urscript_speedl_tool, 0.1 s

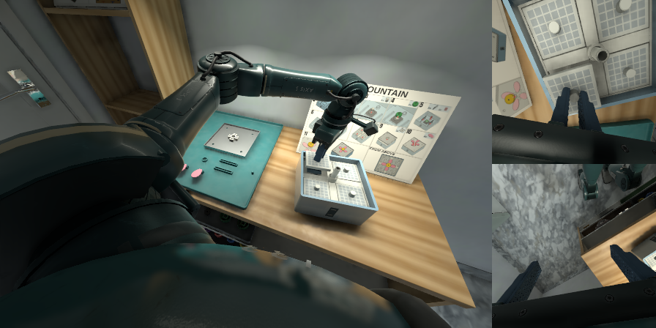R 396 162 -90, 0 100 0, -73 0 69, 110. L 239 362 391, 0 100 0, -68 0 -73, 15. Base. Head 43 46. Camera 481, 0 71 70, 100 0 0

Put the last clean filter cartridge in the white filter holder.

speedl(in_tool([0.000, 0.000, 0.000, 0.00, 0.00, 0.00]), a=5) # right
rq_move(0) # right
speedl(in_tool([-0.005, 0.003, 0.013, 0.00, 0.00, 0.00]), a=5) # left
rq_move(255) # left
set_base([0.000, 0.000, 0.00])
set_head([0.00, 0.00])
